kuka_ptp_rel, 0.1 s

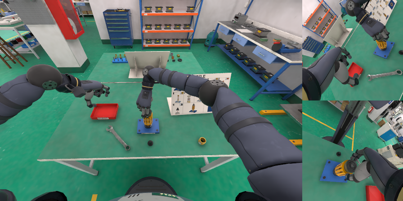R joints 82 2 -95 53 120 -97 -114, 498 20 180, 0 -1 -100, -97 26 0, 53, tips 15 13 125, 23 80 125, 6 81 125, -10 39 65, -21 39 59. L joints 55 69 -44 127 73 -73 23, 467 238 308, 0 0 -100, -87 49 0, 38, tips 15 -10 114, 15 -83 115, 7 -44 74, -10 -40 66, -21 -39 60. Torso joints 775. Base. Head 0 48. Camera 130 0 685, 67 0 -74, 0 -100 0

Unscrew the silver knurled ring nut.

R: PTP_REL {A1 -0.73, A2 4.49, A3 1.15, A4 6.10, A5 -0.67, A6 7.45, A7 10.56}
R: GRIP(52.8)
R: SET_ring({ring_x 0.1, ring_y 0.8, ring_z 1.4})
L: PTP_REL {A1 0.07, A2 -0.14, A3 -0.04, A4 -0.01, A5 -0.08, A6 -0.13, A7 0.07}
L: GRIP(38.4)
